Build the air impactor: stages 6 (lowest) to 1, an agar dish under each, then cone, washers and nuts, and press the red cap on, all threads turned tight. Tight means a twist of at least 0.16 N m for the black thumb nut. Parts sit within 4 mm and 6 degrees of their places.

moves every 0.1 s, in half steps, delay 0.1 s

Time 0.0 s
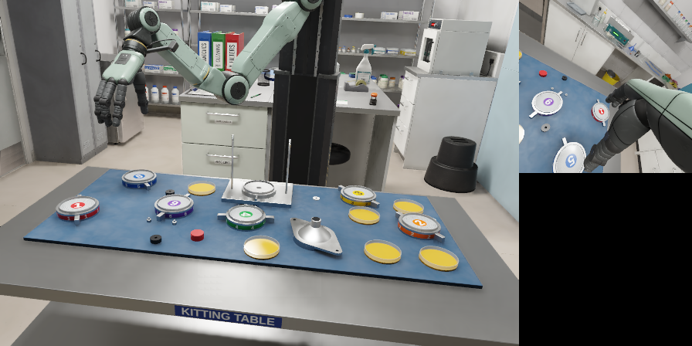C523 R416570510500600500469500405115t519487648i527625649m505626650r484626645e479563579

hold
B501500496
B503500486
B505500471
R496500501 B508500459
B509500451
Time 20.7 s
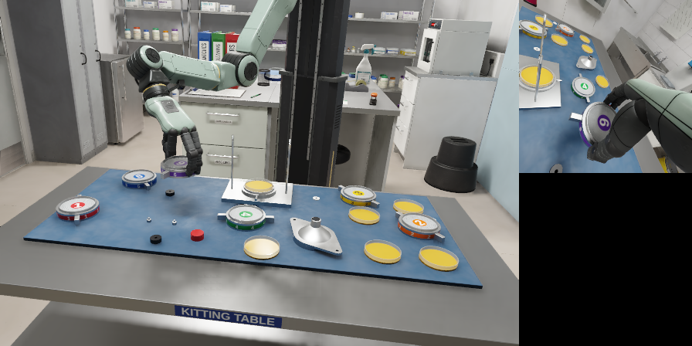C523 R455591485499600499567500426093t520501649i531613650m508613650r486551567e486545567

R554428526501512498500
R564434531501514498500
R573440535500514498500
R580448540500514498500
R587454542502514500500
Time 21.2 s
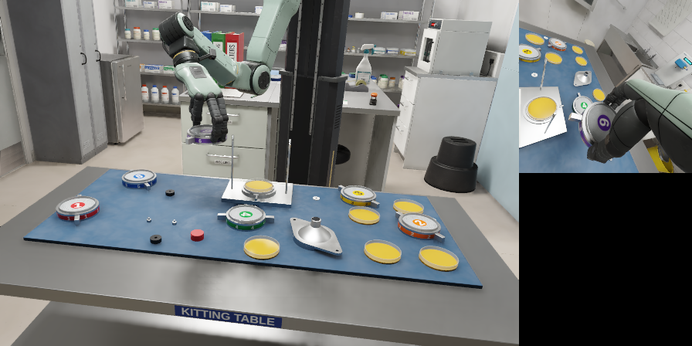C523 R472572493499600499557500418093t520501649i531613650m508613650r486551567e496553575

R591462543502514500500
R591472543501514498500
R589492541501512498500
R580522538501510498500
R564552531501510498500
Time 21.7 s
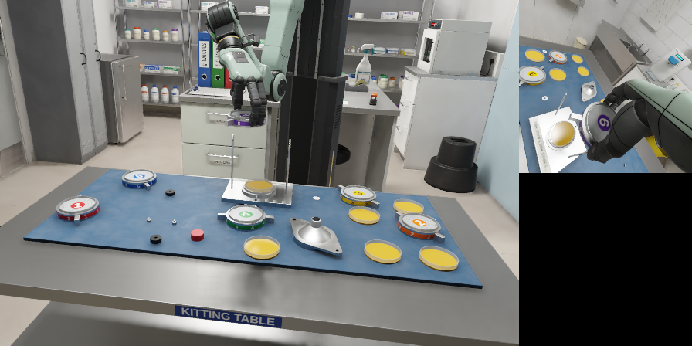C523 R496566505499600500546500411093t520501649i531613650m508613650r486551567e510560587

R540580521500510498500
R521598509500508498500
R507606504
R500604500
R498600500
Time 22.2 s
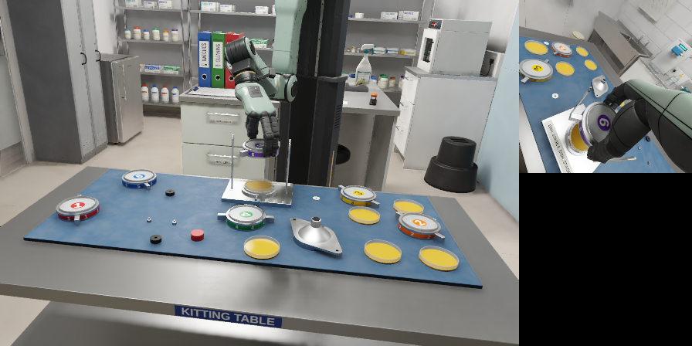C523 R505590509500600501540500408093t520501649i531613650m508613650r486551567e522565605

R500586500
R500562500
R498536500
R498516500
hold
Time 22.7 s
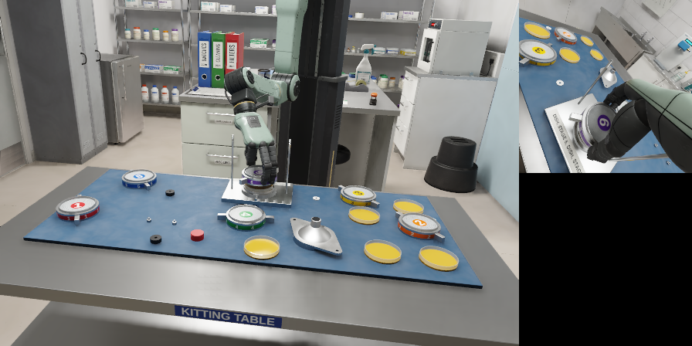C523 R505608509501600500540500408093t520501649i531613650m508613650r486551567e525565611

hold
hold
hold
R500508500
R500518500
R500522500
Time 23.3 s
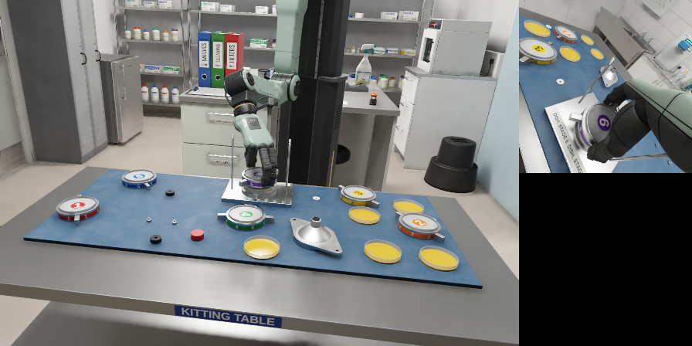C523 R505609509500600500540500408093t520501649i531613650m508613650r486551567e525565611

R500518500
R500514500
R500512500
R500508500
hold
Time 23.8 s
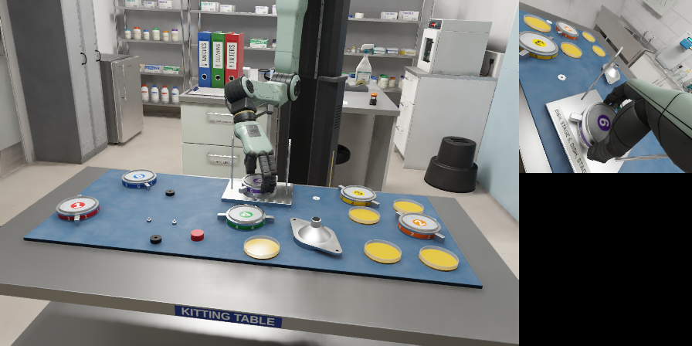C523 R505614509500600500540500408093t520501649i531613650m508613650r486551567e525565611

hold
Rt500517501i499491501m500490500
Rt500506500i500497500m500497500
Rt500499500i500501500m500501500
hold
Ri500501500m500501500
Rt500500501i500501500m500501500
Rt500498500i500503500m500503500
Rt500493500i500507500m500507500r500499504
Rt500492499i500507500m500507500r500497507
Rt500495500i500504500r500498509
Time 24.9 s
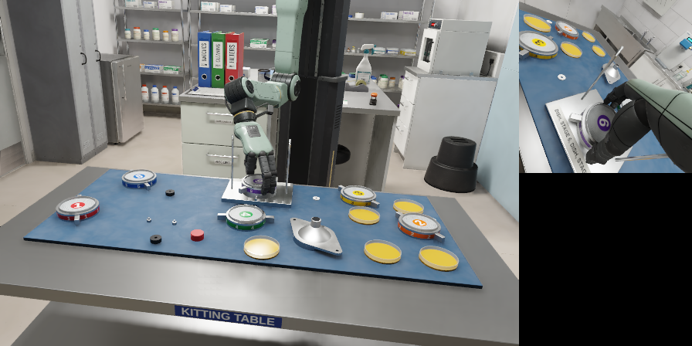C523 R505614509500600500540500408107t520493649i531620650m508619650r486550569e525565611

Rr500499507
Rr500500505
Rr500500503
Rr500500502
hold
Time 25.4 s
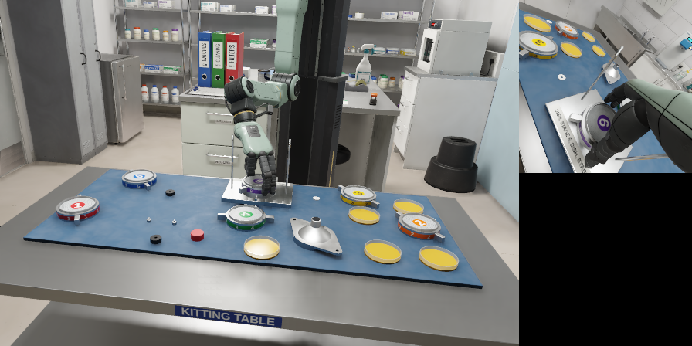C523 R505614509500600500540500408112t520491649i531622650m508622650r486549579e525565611

R500500500500504502500
R500500500500516502500
R500500502500530500500
R500500502500536500500
R500500500500538500500
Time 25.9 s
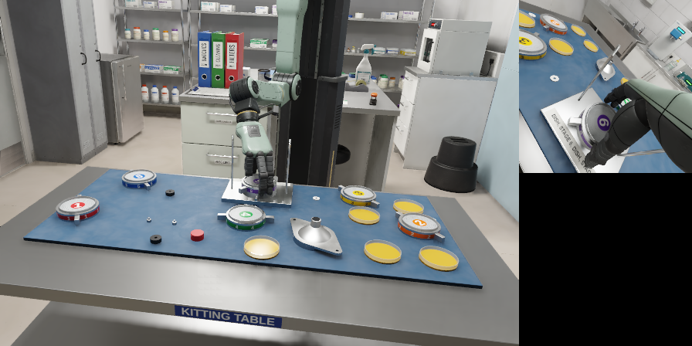C523 R504614509500600501525501403112t520491648i531622650m508622650r486549579e527565614

R500500500500538500500
R500500500498536500500
R500500500498536500500
R500500502500536500500
R502498500500536500500
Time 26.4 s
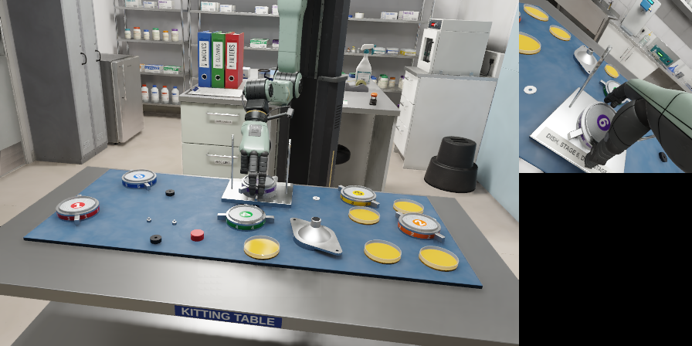C523 R504614509500600500489500401112t520491648i531622650m508622650r486549579e529565621

R502500500500534500500
R500500500500522502500
hold
hold
hold
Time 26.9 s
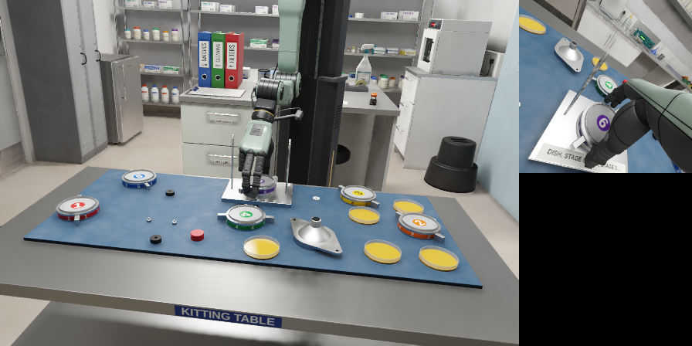C523 R504614509500600500469500405112t520491648i531622650m508622650r486549579e528565623

Rt500504500i500497500m500496500
Rt500506500i500495500m500495500
Rm500495500
Rt499505500i500496500m500495500
Rt499505500i500496500m500495500
Rt500506500i500496500m500495500
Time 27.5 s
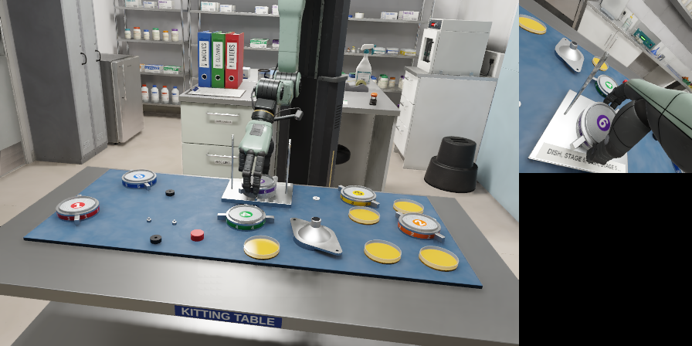C523 R504614509500600500469500405098t520498649i531616650m508615650r486549579e528565623

Rt500501500i500496500m500499500
Rt500505501i500499500m500498500
Rt500514501i499495501m500494500r500500497
Rt501523501i499491501m500490500
Rt501524500i499489501m500488499r500500496
Ri499488501r500500497
Rm500488500r500500497
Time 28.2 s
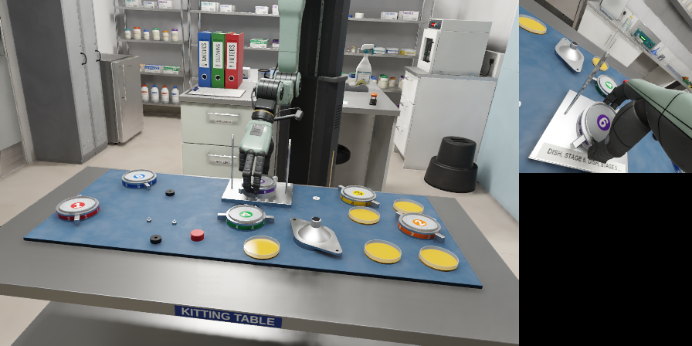C523 R504614509500600500469500405093t520501649i531614650m508613650r486549576e528565623

Rr500500497
Rr500501497
R500500500500492500500
R500500500500476500500t500523500r500501497
R500500500500466500500
